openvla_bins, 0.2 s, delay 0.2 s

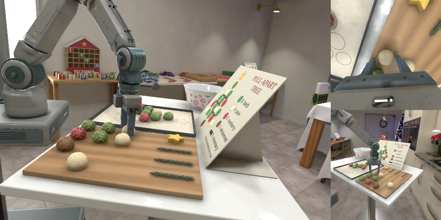R -126 61 699, -11 96 28, 45 29 -84, 60. Base. Camera 303, 10 -95 -28

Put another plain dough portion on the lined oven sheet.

128 128 128 128 128 128 138 128 128 128
